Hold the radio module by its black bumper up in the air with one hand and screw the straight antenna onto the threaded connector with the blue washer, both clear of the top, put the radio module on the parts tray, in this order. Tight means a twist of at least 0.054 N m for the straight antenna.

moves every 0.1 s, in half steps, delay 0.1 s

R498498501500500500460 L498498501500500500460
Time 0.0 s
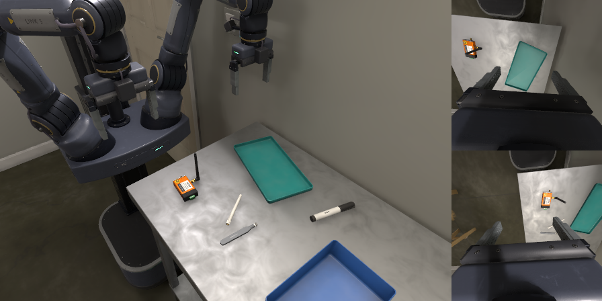C540 R449594379500600500578500562110e375541405 L521602438500600500578500563110e479541504

R505508502503500501500 L495502494499490503460
R517520503509502505500 L492508484499476507460
R528534504513504509500 L493512475498466510460
R537546505517504512500 L491512471499464512460
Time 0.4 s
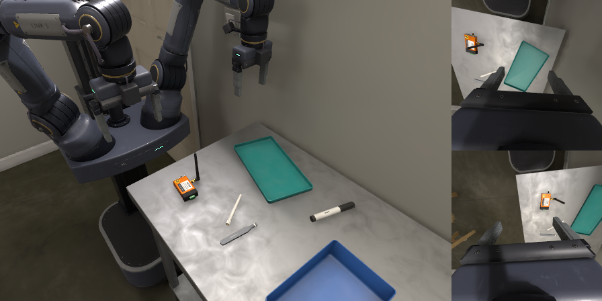C540 R451597379497600504579500561108e378541404 L520603436497600499570503571086e480541503

R540552506520504515500 L491510471499462512460
R543552507522506514500 L489510472499464512468
R545552506522506514500 L489512472498464510500
R545554506522506514500 L489512472498464510500
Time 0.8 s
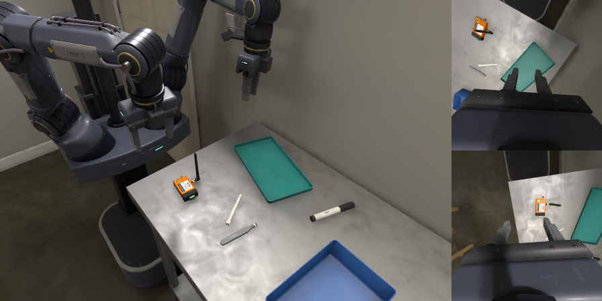C540 R461608380487597519581499558070e393547398 L519606430489599497548509587032e482542498

R545556506519506513500 L489510472497462512500
R543556507519504513500 L492510473497464512500
R540560506518504511500 L491510471499464512500
R535562504516504510500 L491510471498464510500
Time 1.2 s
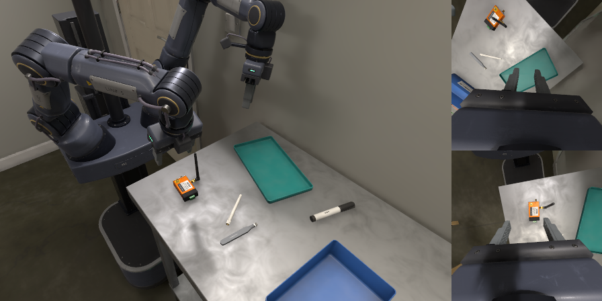C540 R470620382478591534583500555070e409559393 L517609424482598491523513597032e484543494

R528566503513504509500 L490510469498462510500
R521568502509502505500 L491512471498464510500
R513570499505502502500 L491510471499464512500
R506566499 L491510471497462512500
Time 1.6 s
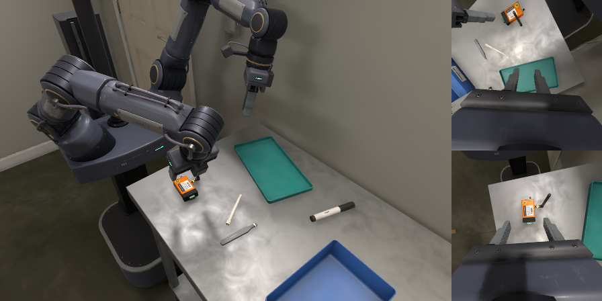C540 R476634382474587542584500554070e420571389 L516611417478596485495515599032e486544491

R502558499 L491510471497462512500
R502546499 L491510471498464510500
R499530498 L494508478499474507500
R497512499 L496502491499488503500
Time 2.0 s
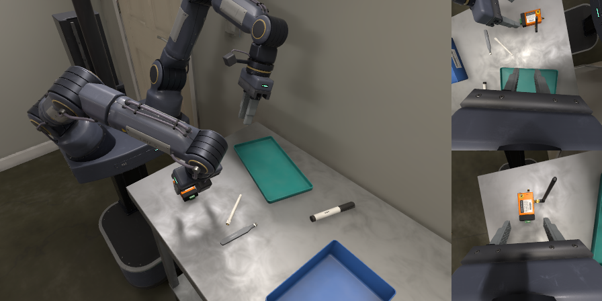C540 R478646382473587543585500553070e423576387 L515614411475594477467514593032e486545489

R498500501
hold
hold
hold
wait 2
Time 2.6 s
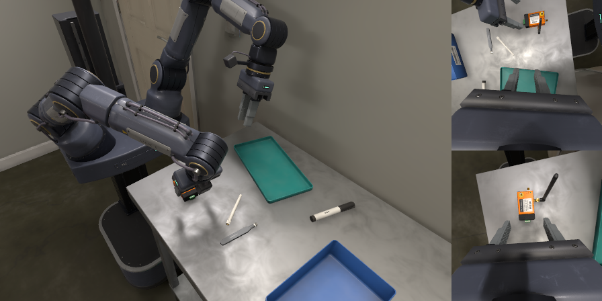C540 R478647381474587542585500553070e423577386 L515614410475594476465514592032e486545489

hold
R496498502 L496498502
hold
R496498502
L496498500
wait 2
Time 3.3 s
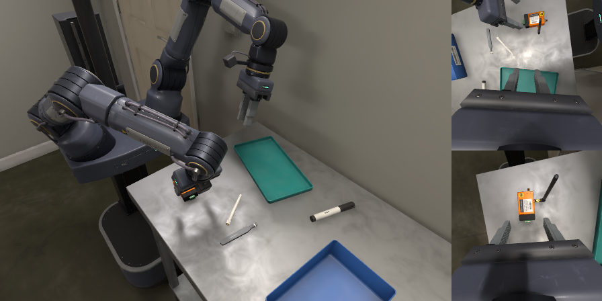C540 R477647381474587542585500553070e422576387 L515614410475594476465514592032e486545489

R494512505
R490532511
R489544514
R491544513
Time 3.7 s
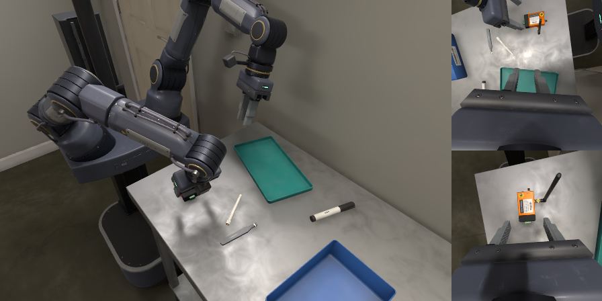C540 R477650383474587542585500553070e422576386 L514614410475594476465514592032e486545489

R493538510
R494530507500500500500
R494520505
R495514503
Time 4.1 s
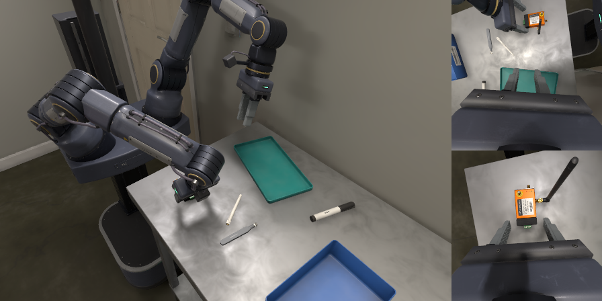C540 R475658385473587542585500553070e423578386 L514614410475594476465514592032e486545489

R496508502
R496504502
hold
R498498501
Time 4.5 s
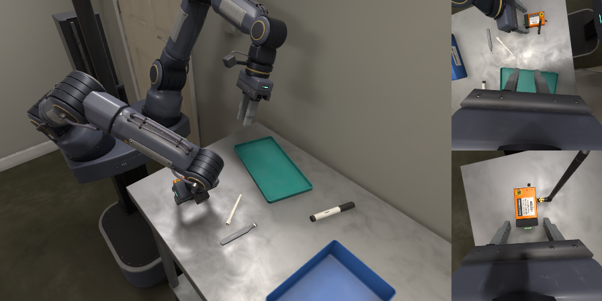C540 R475660385473587542585500553070e423578385 L514614410475594476465514592032e486545489

R498498501500500500460
R498498501500500500460
R498498501500500500460
R498498501500500500460
R498500501500500500460
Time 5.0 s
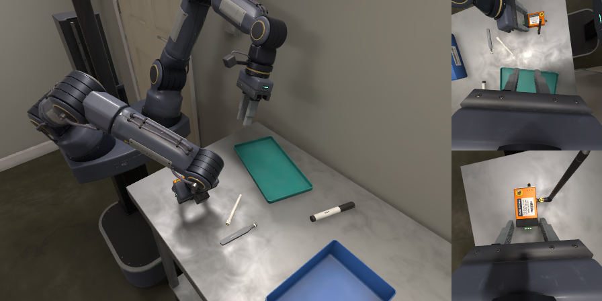C540 R475660385473587542585500553049e423578385 L514614410475594476465514592032e486545489

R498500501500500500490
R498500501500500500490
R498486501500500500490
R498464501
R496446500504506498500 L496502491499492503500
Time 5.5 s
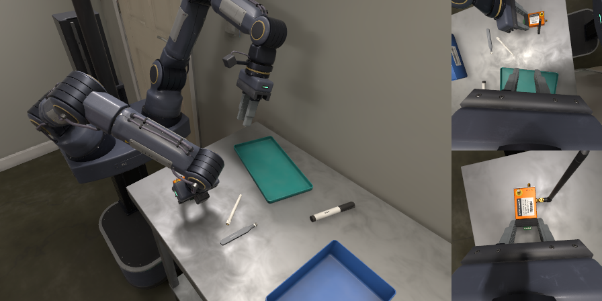C540 R475660385473586543585500553044e423578385 L514614410475594476465514592032e486545489

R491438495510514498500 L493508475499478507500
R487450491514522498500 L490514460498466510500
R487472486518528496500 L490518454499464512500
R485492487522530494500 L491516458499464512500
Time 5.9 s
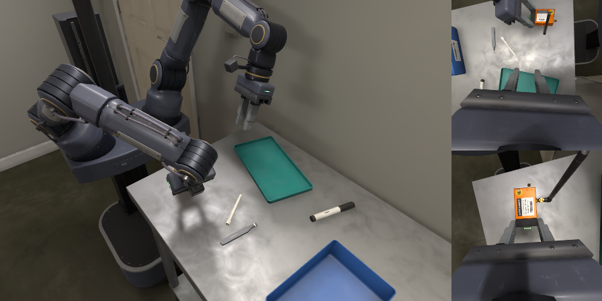C540 R474649384479584549589496545044e418574384 L514616405475593472452513587032e487545487

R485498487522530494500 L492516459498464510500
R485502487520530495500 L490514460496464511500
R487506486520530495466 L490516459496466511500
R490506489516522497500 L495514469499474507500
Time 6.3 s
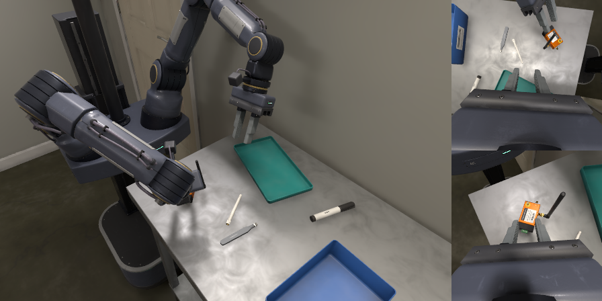C540 R471648381494576565597488523034e410574377 L512619396476590464430509570032e487546482

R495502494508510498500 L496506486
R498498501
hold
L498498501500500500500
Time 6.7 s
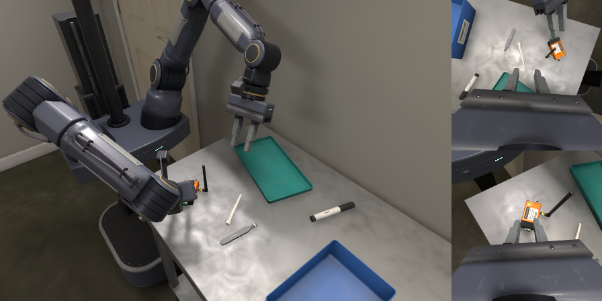C540 R470649379502571570598485512020e407575374 L512621392477589461422507562032e487547480

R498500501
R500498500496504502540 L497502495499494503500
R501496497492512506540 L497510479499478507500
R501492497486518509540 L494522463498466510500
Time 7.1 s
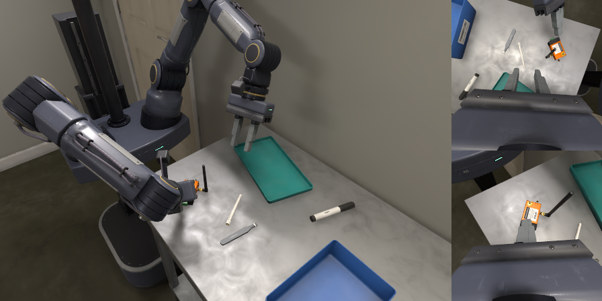C540 R470649379502572570598486511000e407575375 L512621391477589460421506561032e487547480

R501492497483522510540 L492536455498464510500
R502492499483522510540 L491556458497470508500
R503492497483522510540 L489584463498482505500
R502492495483520510539 L491592471499492503500
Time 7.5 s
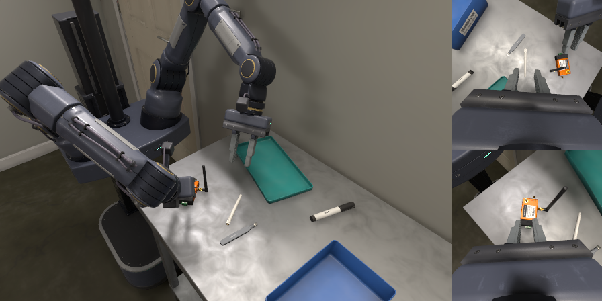C540 R471648378507579561600493498031e405568379 L511629382481587454408501540032e487549474

R500492496483520510500 L490582478
R499492498486518509500 L492556488
L496524495
hold
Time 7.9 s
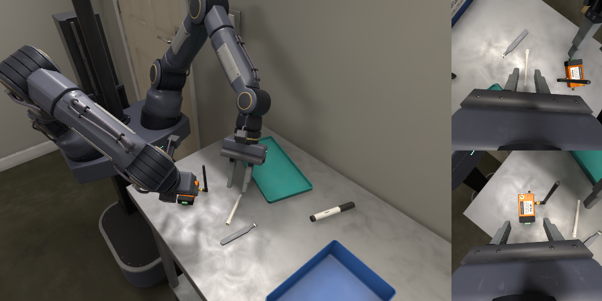C540 R472646377509586550599499484070e404563384 L509646377481587454407500537032e491555466

L498498501
hold
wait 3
R502522508 L496522495
R501544513499500503500 L493544490502498499500
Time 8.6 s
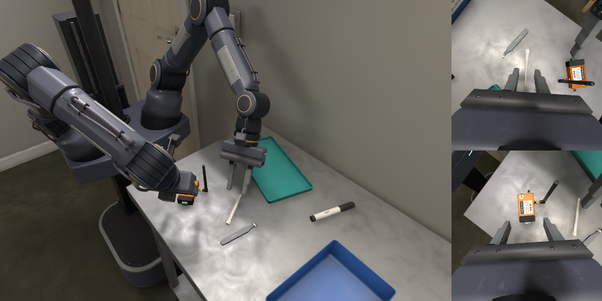C540 R472646377509587549599500483070e404563384 L509647377481586453407500537032e491555465

R502550514 L494552487
R501542513 L495542489
R501534511 L495534494
R500526509 L496526495
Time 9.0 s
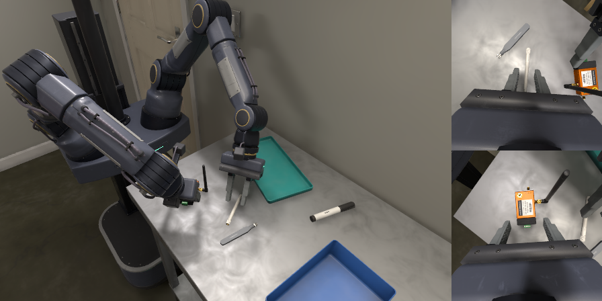C540 R472656380508587549599501483070e407566383 L508657374482587454407500536032e493559460

R499520507 L497518497
R498514505 L497514497
R499506503
hold
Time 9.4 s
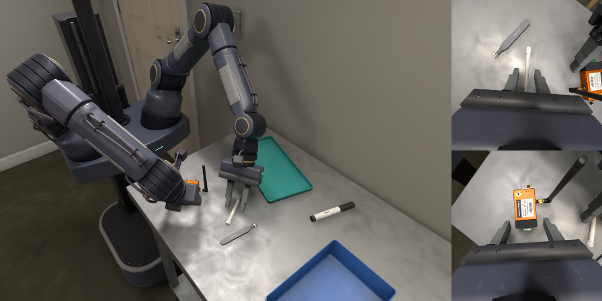C540 R472661381508587549599501483070e409567382 L508661374482587454407500536032e494562458

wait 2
R498498501500500500460 L497504499500500500476
R498498501500500500460
R498498501500500500460
hold
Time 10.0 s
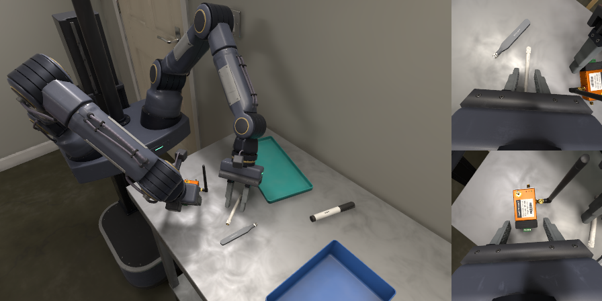C540 R472661381508587549599501483070e409567382 L508661374482587454407500536032e494562458

R498500501499500498460
R500500500500500500460
R500500500500500500490 L502504499499500498497
R500500500500500500490
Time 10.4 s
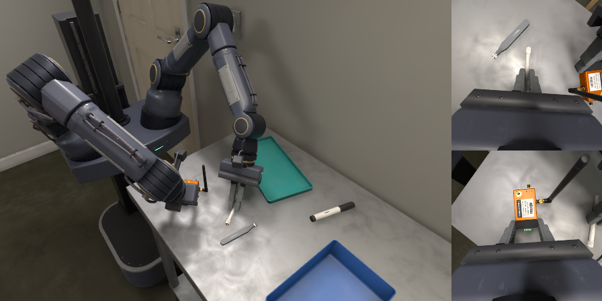C540 R472661381508587549599501483045e409567382 L507661374482587454407500536008e494562458

R498498501500500500490 L500500500
R498488501 L500482500500500500500
R498476501 L499458503
R497460503 L493428514505498502500
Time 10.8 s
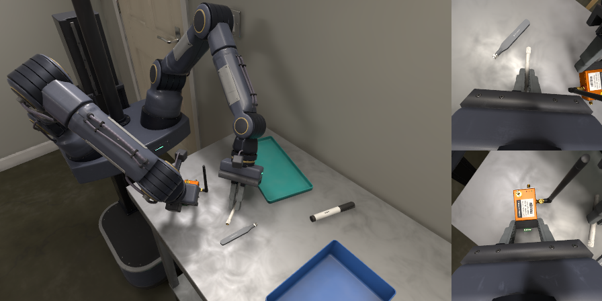C540 R473660381508587549599501483044e408567382 L508660373482587454407500536007e494561458

R497450503501500497500 L487412528512498508500
R498444501505502496500 L478408543521496512500
R499444498510506493500 L474420558529494515500
R498450496515508491500 L471426566534494517500
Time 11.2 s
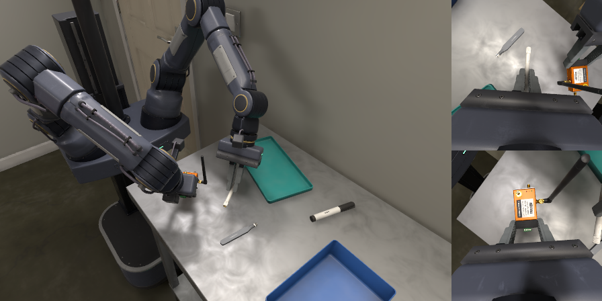C540 R472651381509586550598500482044e405563384 L505644379478589461406492534007e487554464

R498462496519510489500 L471432566535494519500
R499472494518510487500 L470436564533494520500
R497474495518510487500 L471436566533492520500
R497478497519510489500 L470438564533494518500
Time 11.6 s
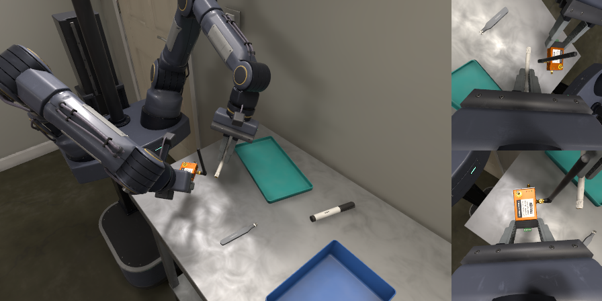C540 R472642380519578559597495475044e400562381 L499629392468593481407473525007e483549468

R497480495519510489500 L470436564534494517500
R499480494518510487500 L468440559534494517500
R497480495518510487500 L467444553533494518500
R497480495518510487500 L464460532527494516500
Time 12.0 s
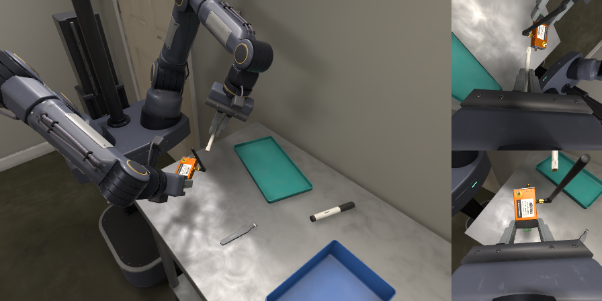C540 R472638378530568567594491467044e395564377 L493616405457590501411457512007e480547471

R497480495519510489500 L468480508521496512500
R497480495517510490500 L475500489512498508500
R497482495517508490500 L483510482
R499486498510506493500 L491508486
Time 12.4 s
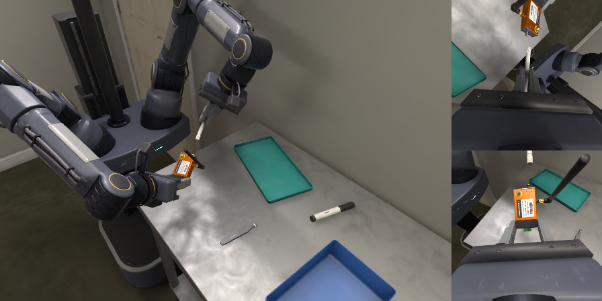C540 R472634377540555573590488459044e391566374 L487611407448585513415448502007e480548468

hold
L499500503
hold
hold
